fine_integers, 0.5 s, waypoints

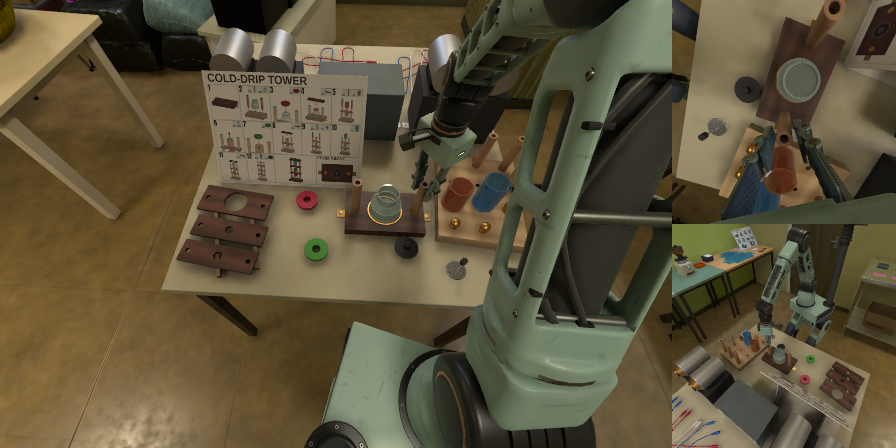R 464 97 133, -1 -1 -100, 64 77 -1, 32. Base. Camera -16 156 695, 49 16 -86, 32 -95 0
46364,9655,13278,-10719,-29490,188,3160,0,0,0

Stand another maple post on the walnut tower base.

46298,9647,16900,-10720,-29510,-11,3160,-13,7,0
